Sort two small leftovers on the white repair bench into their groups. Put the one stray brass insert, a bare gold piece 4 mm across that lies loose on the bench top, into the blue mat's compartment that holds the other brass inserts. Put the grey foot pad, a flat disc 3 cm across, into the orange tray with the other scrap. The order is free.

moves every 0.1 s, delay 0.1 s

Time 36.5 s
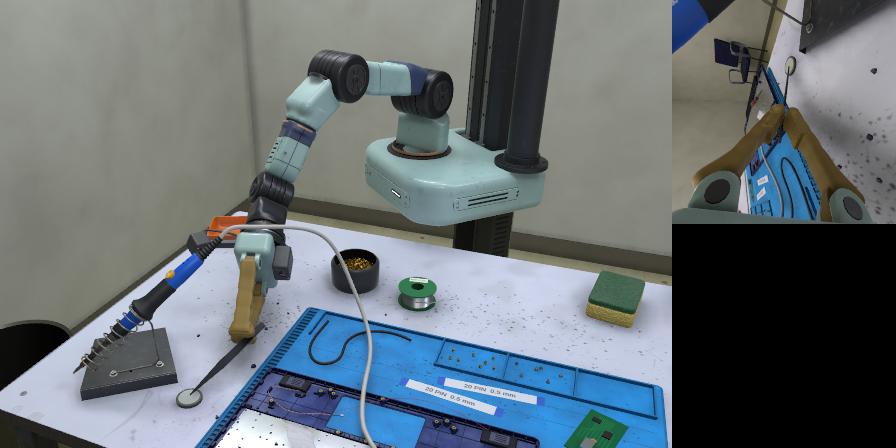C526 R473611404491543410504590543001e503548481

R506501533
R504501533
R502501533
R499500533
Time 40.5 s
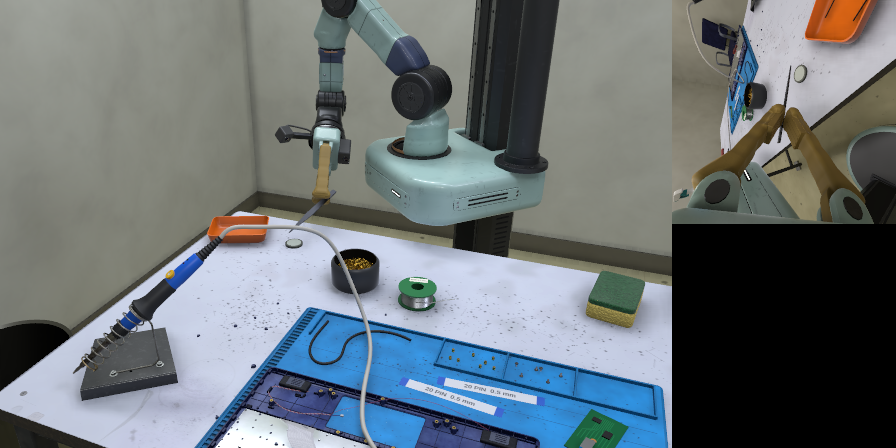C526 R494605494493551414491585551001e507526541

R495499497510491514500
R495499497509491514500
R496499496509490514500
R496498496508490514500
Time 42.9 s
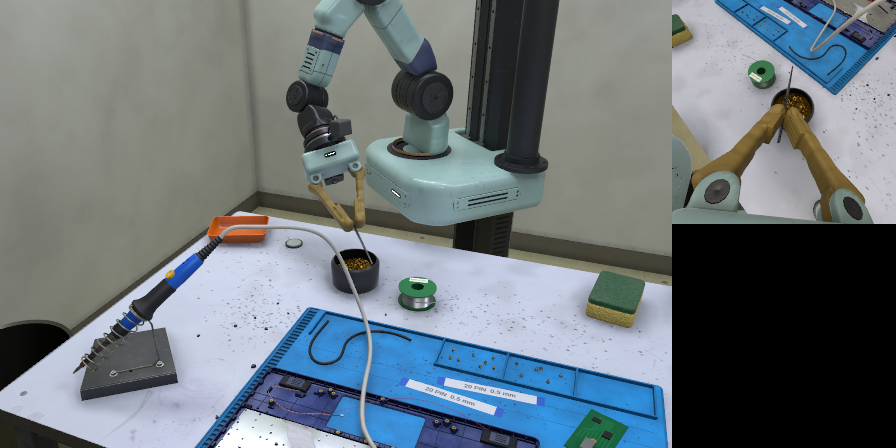C526 R510600455534565432406522474001e514517507

R523503470494482501500
R523504470494482501500
R525505470494482501500
R526506470494482502500
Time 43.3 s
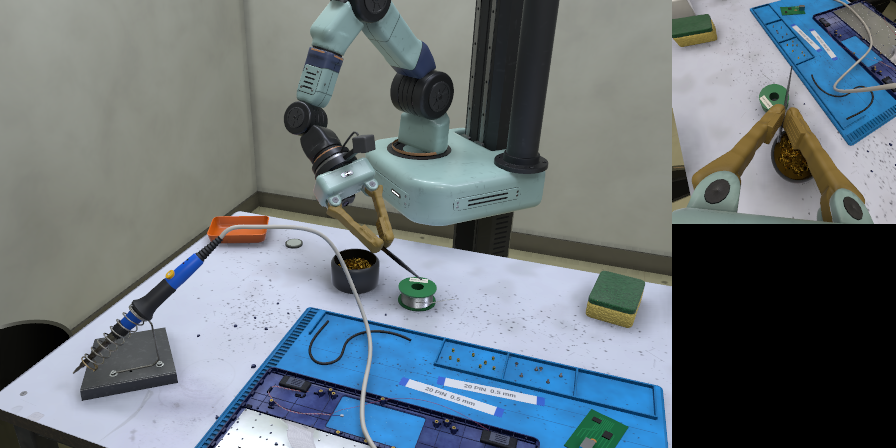C526 R520602442551560438416517448001e512522497

R528506471494482502500
R530507471494482502500
R533509472494482502500
R536510474494482502500
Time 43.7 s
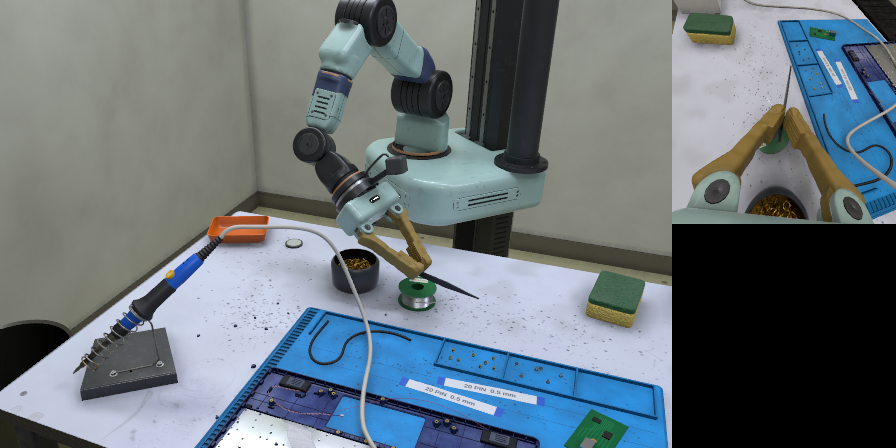C526 R533605429564558449433510426001e513529486

R539511477494483502500
R539512481495484501500
R534514486496486501500
R526515490497489501500
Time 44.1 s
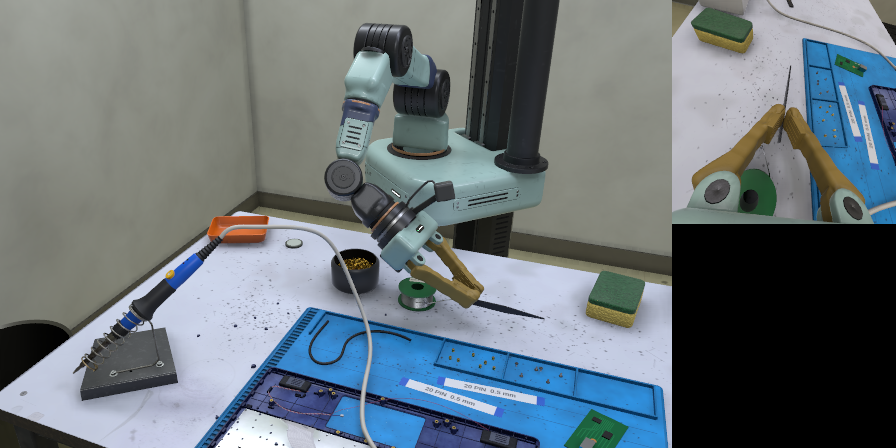C526 R549610420574556463454502411001e519538475

R515514495498494500500
R506513498500498500500
R501510499500500500500
R499506500
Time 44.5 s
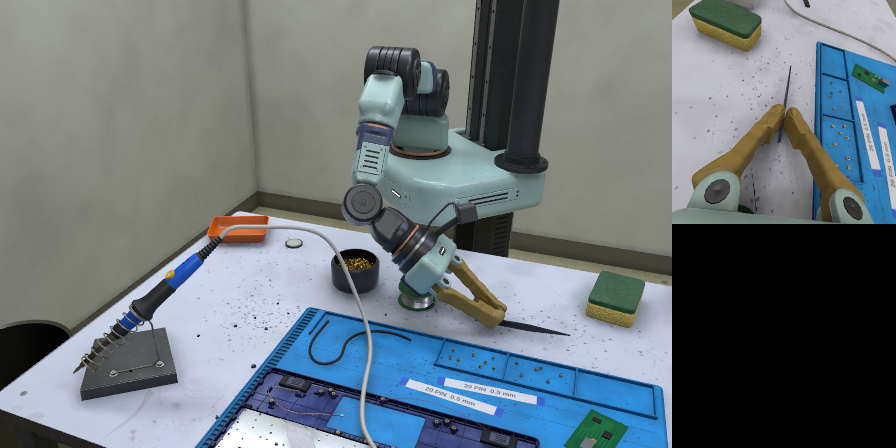C526 R555616418576556468462500408001e522545470

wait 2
R500500500
hold
R500500500500500500517
hold
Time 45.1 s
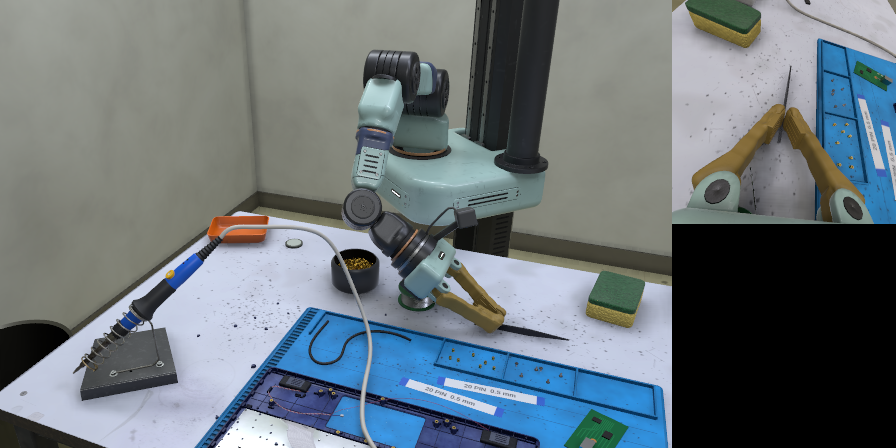C526 R555617418576556468461500408001e522547470

hold
hold
hold
hold
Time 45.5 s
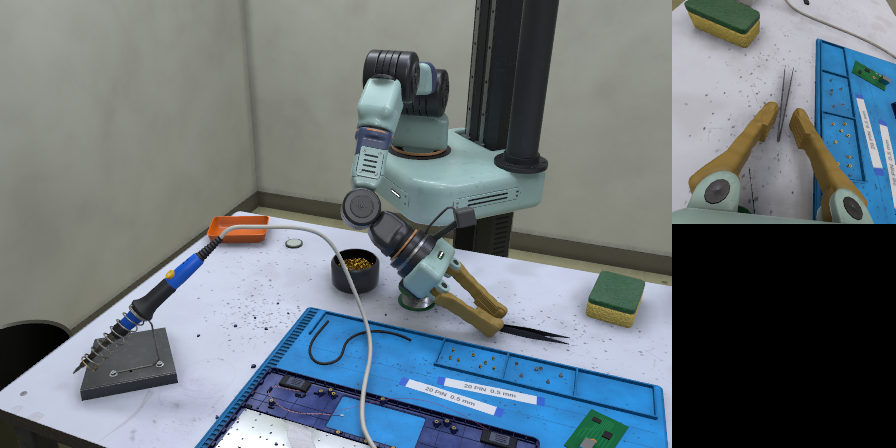C526 R555616417576556468461500408017e522547470

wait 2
R501498501
R500494502500500500521
R497488504
R491483507500499501500
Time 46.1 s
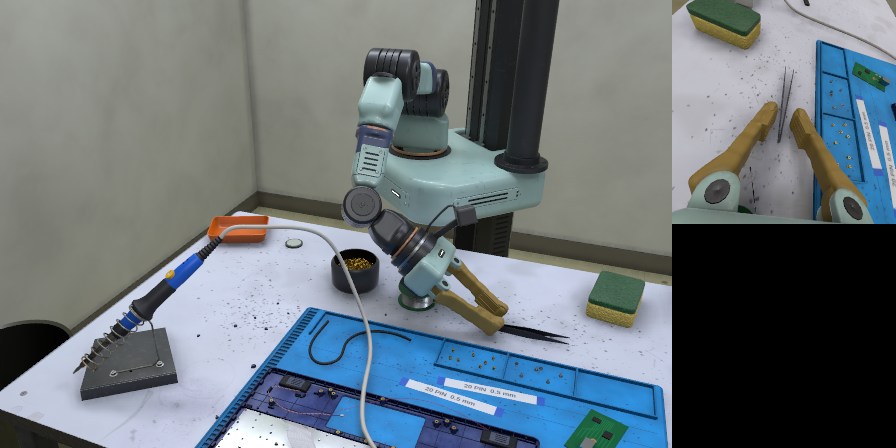C526 R555615418576556468461500408018e522546470

R482481513500499502500
R475482521500499503500
R468484528501499503500
R463487532502499504500
